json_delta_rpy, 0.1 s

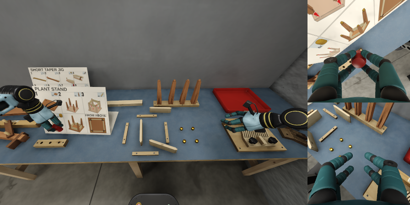R 437 -376 174, 49 41 -77, 64 -77 0, 26, tips 19 -21 131, 19 21 131, -19 21 131, -19 -21 131. L 437 513 139, 0 1 -100, -64 -77 0, 9, tips 19 12 131, 19 -13 131, -19 -14 131, -19 13 130. Base. Head 0 45. Camera 132 -5 618, 71 0 -71, 0 -100 0

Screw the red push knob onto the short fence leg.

{"right": {"grip": 0.24}, "left": {"grip": 0.00}, "base": {"forward": 2.5, "left": 15.6, "turn_left": 0.1}}
